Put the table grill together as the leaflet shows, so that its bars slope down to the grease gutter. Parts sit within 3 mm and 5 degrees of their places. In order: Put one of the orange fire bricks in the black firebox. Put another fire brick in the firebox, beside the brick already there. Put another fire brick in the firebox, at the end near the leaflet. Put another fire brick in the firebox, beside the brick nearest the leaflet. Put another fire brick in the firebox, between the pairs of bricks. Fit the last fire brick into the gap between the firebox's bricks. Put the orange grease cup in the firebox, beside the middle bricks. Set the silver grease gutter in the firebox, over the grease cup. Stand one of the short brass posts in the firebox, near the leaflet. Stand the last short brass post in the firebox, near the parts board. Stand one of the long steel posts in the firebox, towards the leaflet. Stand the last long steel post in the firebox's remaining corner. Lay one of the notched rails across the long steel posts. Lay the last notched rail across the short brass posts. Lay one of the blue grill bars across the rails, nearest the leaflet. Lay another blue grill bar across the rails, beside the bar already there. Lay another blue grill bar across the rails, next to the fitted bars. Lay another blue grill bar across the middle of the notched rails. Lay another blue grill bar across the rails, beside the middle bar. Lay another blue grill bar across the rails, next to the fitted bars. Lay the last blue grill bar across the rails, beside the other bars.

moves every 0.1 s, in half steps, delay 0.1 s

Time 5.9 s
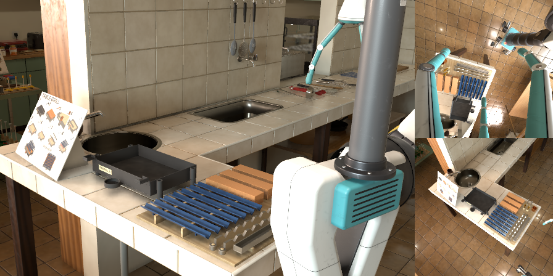C518 R586554529500600500418500443175t500404700i583548700m417548700e654501474

B499517495
B499509497
B501504499
B504503498
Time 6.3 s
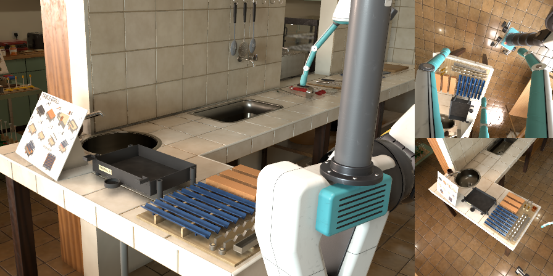C518 R582554524500600500417500444175t500404700i583548700m417548700e649502468

B508506494
B513510491
R486496492500500498500 B518514488
R484494492 B523517485
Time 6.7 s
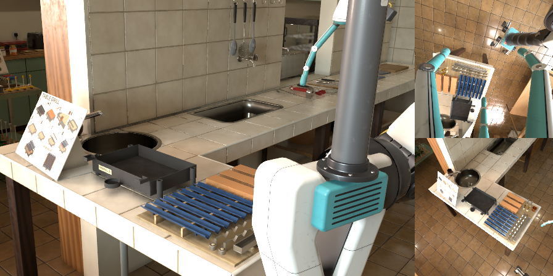C518 R582554526499600500416499445175t500404700i583548700m417548700e646501467

R488496494 B527520482
B531522480
B535524477
B539527474
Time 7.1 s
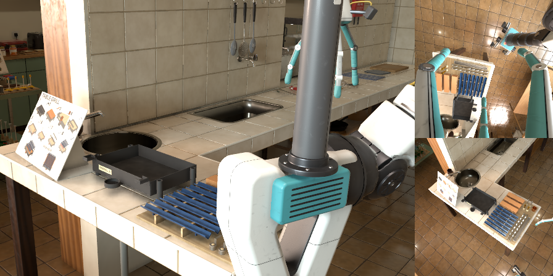C518 R571554529500600500413500450175t500404700i583548700m417548700e634500467

B542530472
B545532470
B549534468
B552536466
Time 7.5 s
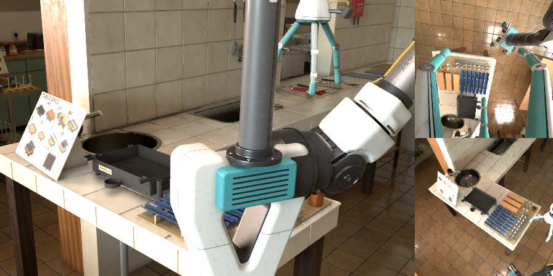C518 R561554535500600500409500458175t500404700i583548700m417548700e618501468

B555538464
B557540462
B558541461
B560542460
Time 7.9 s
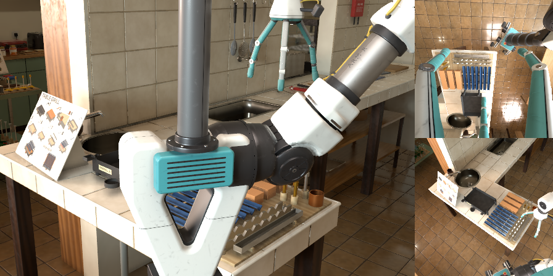C518 R547554544500600500405500468175t500404700i583548700m417548700e597501471

B561542460
B562543459
B563544459
B563544459
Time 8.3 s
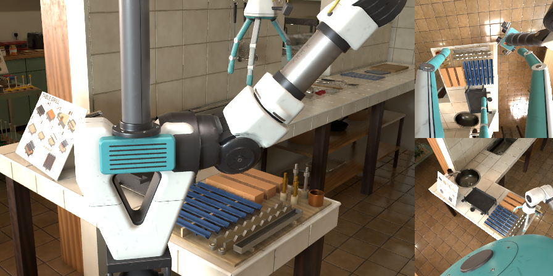C518 R532554556500600500402500479175t500404700i583548700m417548700e575501477

B562543459
B562543459
B561543460
B560542460
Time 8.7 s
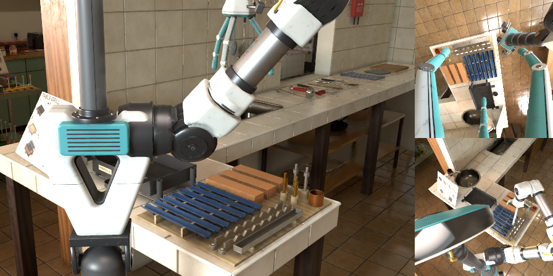C518 R519554569500600500400500491175t500404700i583548700m417548700e552501486

B558540461
B556539463
B554537465
B551536466
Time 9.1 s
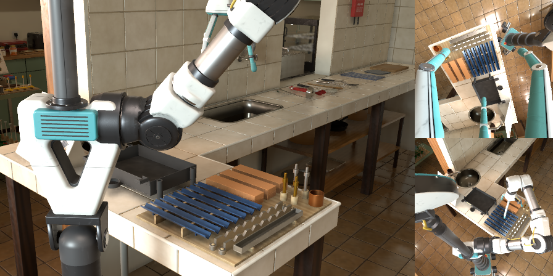C518 R509554583500600500400500503175t500404700i583548700m417548700e532501497

B548534468
B545532470
B542529473
B538527475
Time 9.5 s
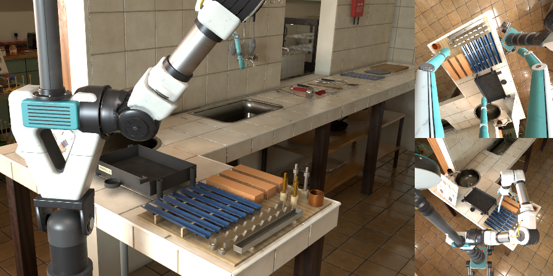C518 R502554596500600500401500512175t500404700i583548700m417548700e516501508

B534524477
B530522480
B525519483
B521516486
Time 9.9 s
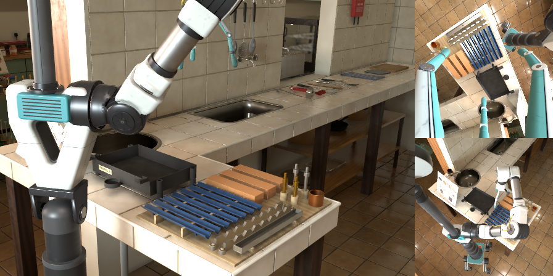C518 R498554605500600500402500518175t500404700i583548700m417548700e505501516

B517512489
B512509492
B507505495
hold
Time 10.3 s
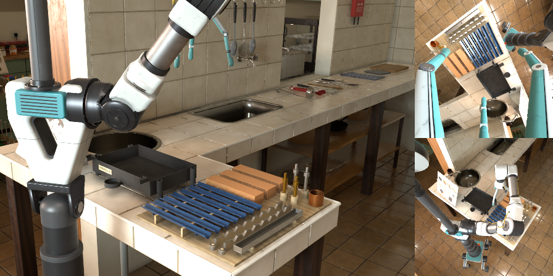C518 R496554609500600500402500521175t500404700i583548700m417548700e500501521

hold
hold
hold
hold
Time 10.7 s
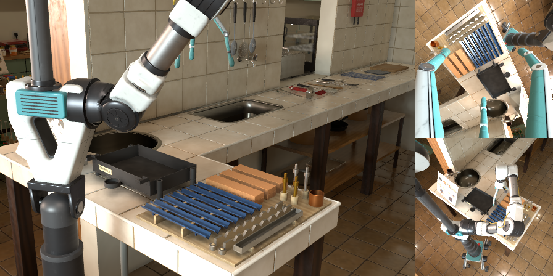C518 R496554609500600500402500522175t500404700i583548700m417548700e500501522

hold
R496498498
R502500496
R514502494502502502500
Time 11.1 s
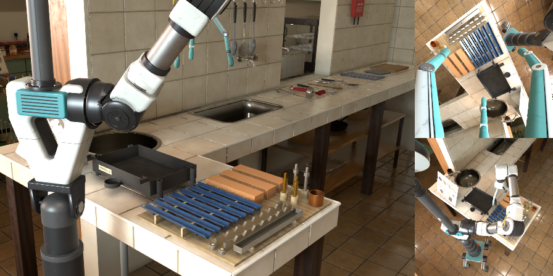C518 R496554609500600500402500521175t500404700i583548700m417548700e499501522

R526506490506502504500
R540510484508502504500e526534468
R554518479510502506500e530542460
R566526475510502506500e534552456
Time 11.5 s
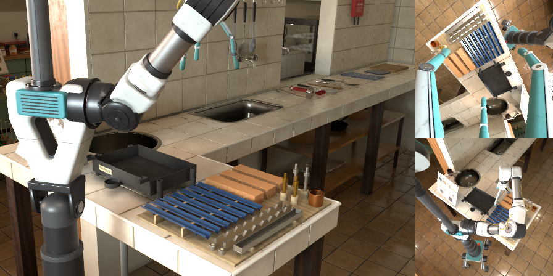C518 R501556607497600503403497522175t500404700i583548700m417548700e502504519

R574536473512502508500e542564454
R582548473512502510500e548576454
R584562473512500510500
R584578477512498512500
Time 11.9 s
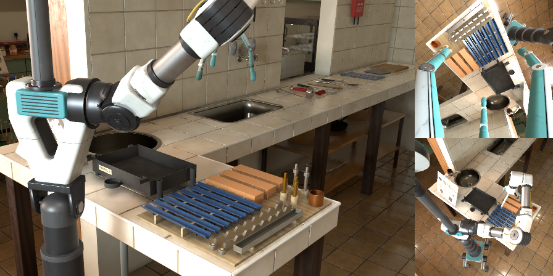C518 R514562603492599510403489523175t500404700i583548700m417548700e508514511

R580592481512494512500
R574606489512492512500e558612475
R566618501510488510500e560618487
R554628513510484510500e562622503
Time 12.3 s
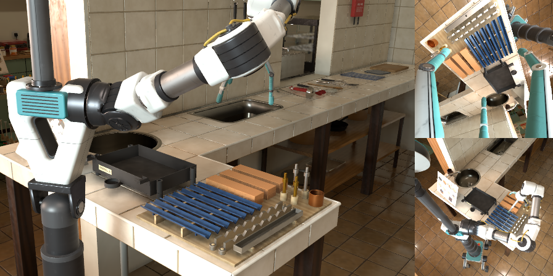C518 R528579600483597518404480519175t500404700i583548700m417548700e518531505

R540634526508478508500e560618519
R524638540506474506500e558616533
R508638552504468504500e554608545
R495636564504464502500e549602556
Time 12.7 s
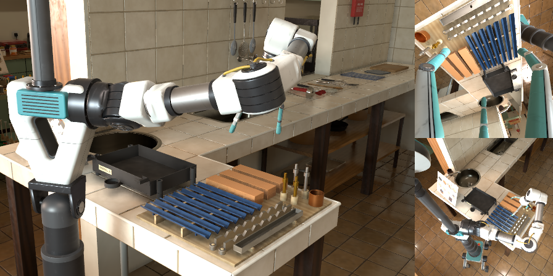C518 R535603605475595520404473505175t500404700i583548700m417548700e528551506

R483630572504462498500e545590572
R475620578502460494500e541578580
R467608580500458490500e537562586
R465594582500456488500e533546592
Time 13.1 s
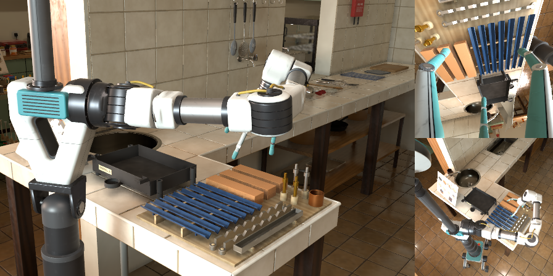C518 R533626617471595515405474482175t500404700i583548700m417548700e536568518

R463582578500454484500e527534590
R465570574500454482500
R469560566500456480500
R475548562500460478500
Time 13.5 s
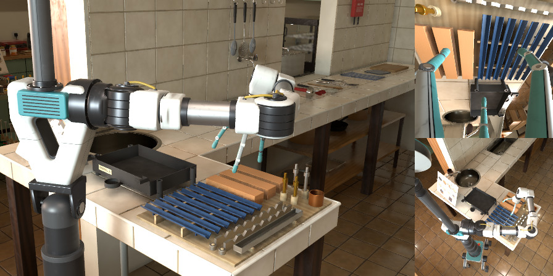C518 R528641631476597507412482456175t500404700i583548700m417548700e541575535

R483538554500462478500
R488528548500466478500
R494520540500470480500
R496512534500474480500
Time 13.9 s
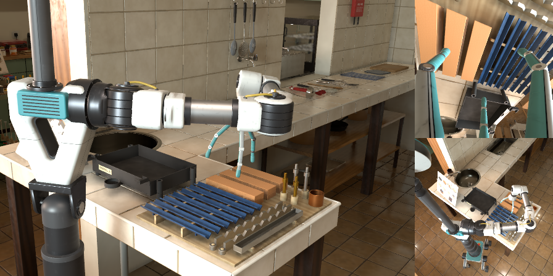C518 R526648640488599502423492437175t500404700i583548700m417548700e543578549

R500508526498478482500
R500504520498482484500
R502502516500488488500
R500498508500492492500
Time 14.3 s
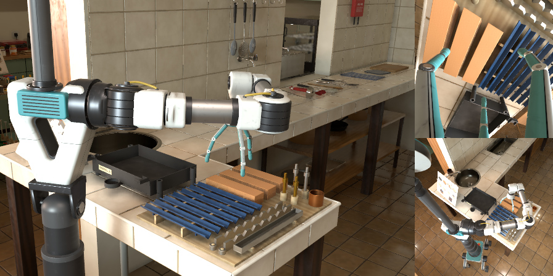C518 R527650645498600500431498428175t500404700i583548700m417548700e543579556

R500498502
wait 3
R496496498
R494494498
hold
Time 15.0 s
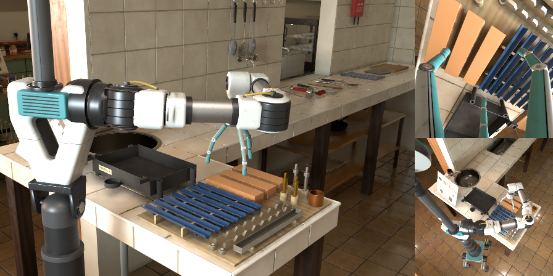C518 R528650646500600500433500426175t500404700i583548700m417548700e543579558

hold
hold
R496506498t500504500i497498500m503498500
R496514498t500509500i492495500m508495500
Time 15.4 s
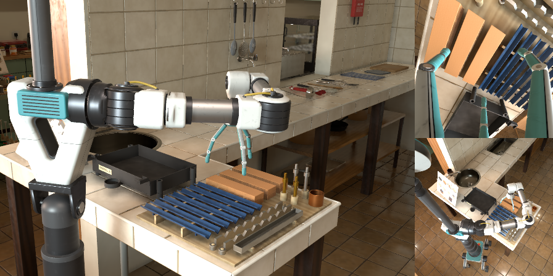C518 R528650646500600500433500426175t500404700i583548700m417548700e543579558

R496520496t500512500i490494500m510494500
R496522498t500511500i490495500m510495500
R496522498t500511500i490495500m510495500
R496522498t500511500i490495500m509495500
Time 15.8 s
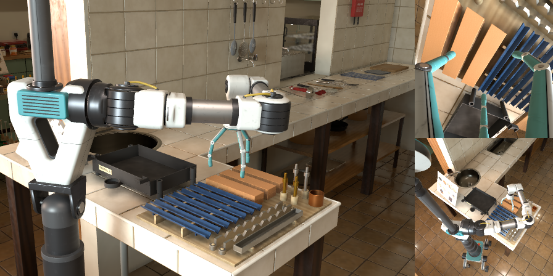C518 R527654645500600500433500426149t500419700i570541700m430541700e543579558

R498522498t500511500i491494500m509494500
R498520498t500511500i491494500m509494500
R498520498t500511500i491494500m510494500
R496520498t500511500i490495500m510495500
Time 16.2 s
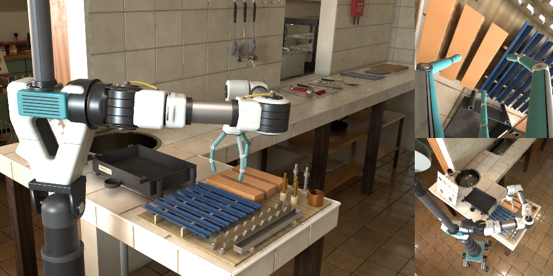C518 R527658645500600500433500426120t500434700i558533700m442533700e543580558

R496522498t500511500i490495500m510495500
R496522500t500511500i490494500m510494500
R498522498t500505500i494496500
R498520498t500518498i478487497m522487497
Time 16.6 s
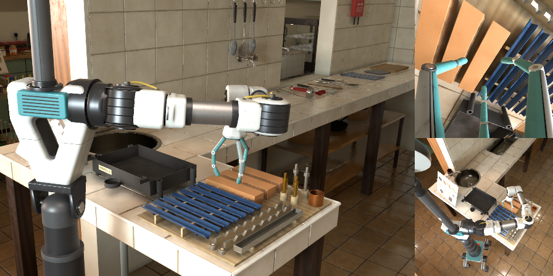C518 R527662645500600500433500426090t500449700i545526700m455526700e543581558

R498514498t500501500i498499500m502499500
Rm495503500
Ri510506501m490506501
R496496498500498500500
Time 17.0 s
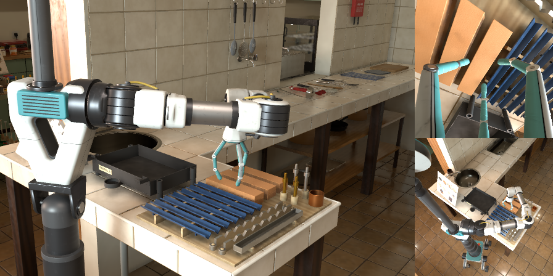C518 R527665645500600500433500426082t500451700i541523700m459524699e543582558

hold
hold
hold
R492516500
R488536502
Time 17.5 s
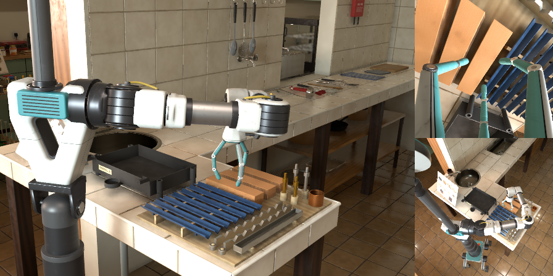C518 R527665645500600500433500425086t500451700i543525700m458524699e543582558

R488548502
R492542502
R494526500
hold
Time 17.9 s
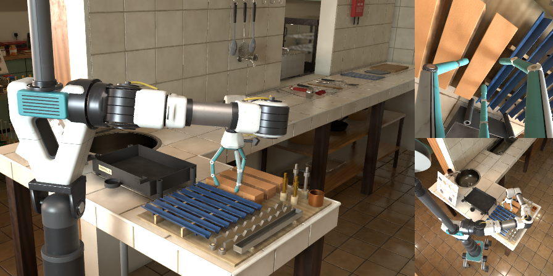C518 R526672646500600499433500425086t500451700i543525700m458524699e542584560

R496502498
Rt500503500i498499500m503499500
Rt500508500i493496500m508496500
Rt500512500i490494500m511495500
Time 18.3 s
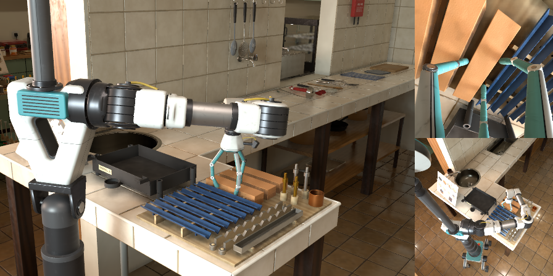C518 R526673646500600500433500425085t500451700i543525700m457524699e542584560

Rt500500499i490494500m511495500
Rt500504499i496497499m504497499
Rt500514497i489492497m510492497
Rt500524496i482487495m518487495
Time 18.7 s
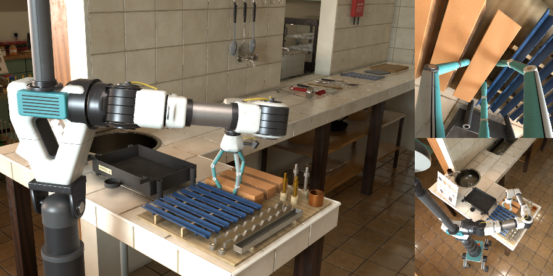C518 R526673646500600500433500425068t500455699i533520700m468520699e542584560

Rt500524496i482486495m518486495
Rt500528495i484483495m517482495
Rt500526496i488482496m512482496
Ri490482496m510481496
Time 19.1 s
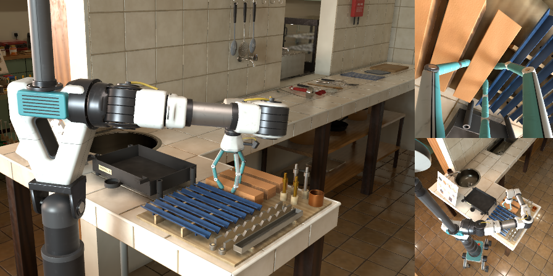C518 R526674646500600500433500425057t500457699i524519698m476519698e542584560

Ri491481496m509480496
hold
Rt500526495i492481496m508480495
hold
Ri493480496m507479496
hold
Ri495480496m506479496
R498496500
Rt500527495i496480497m505479496
R498494500
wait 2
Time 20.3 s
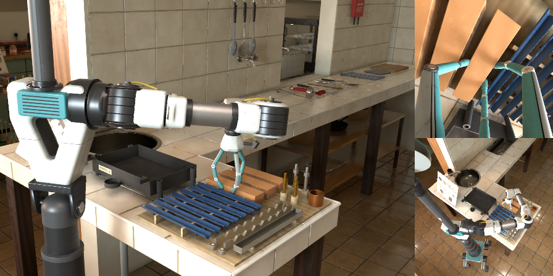C518 R526673646500600500433500425057t500455699i525517698m475517698e542584560

R498468498502494500500t500526496i498482497m503482497
R496438498502486500500t500524496i499484497m502483497
R490404500502476500500t500523497i500485498m501485498
R478388502500468500500i500486498
